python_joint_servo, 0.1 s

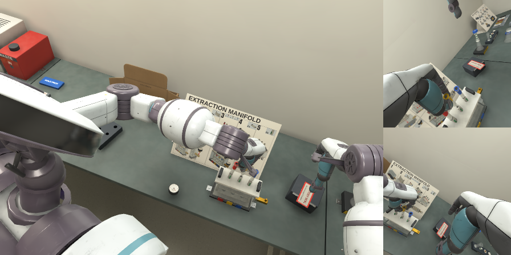R joints 83 78 -46 115 82 -73 18, 636 -404 417, 0 0 -100, 95 31 0, 59, tips 22 3 153, 21 113 155, 9 54 93. L joints 86 10 -74 107 31 -96 71, 635 -217 252, 6 -2 -100, -98 21 -6, 0, tips 22 -43 153, 24 -70 155, 9 -56 79. Torso joints 503. Camera 39 -313 1063, 56 33 -76, 61 -78 11
right.servo_j([1.452, 1.362, -0.804, 2.015, 1.425, -1.279, 0.308])
right.gripper.move(0.059)
right.move_thumb(0.022, 0.003, 0.153)
right.move_index(0.021, 0.113, 0.155)
right.move_middle(0.009, 0.054, 0.093)
left.servo_j([1.506, 0.171, -1.300, 1.874, 0.536, -1.674, 1.247])
left.gripper.move(0.000)
left.move_thumb(0.022, -0.043, 0.153)
left.move_index(0.024, -0.070, 0.155)
left.move_middle(0.009, -0.056, 0.079)
torso.move(0.503)

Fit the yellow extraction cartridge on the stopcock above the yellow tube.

right.move_middle(0.009, 0.054, 0.092)
left.servo_j([1.505, 0.173, -1.301, 1.878, 0.531, -1.672, 1.249])
left.move_thumb(0.023, -0.056, 0.149)
left.move_index(0.027, -0.057, 0.151)
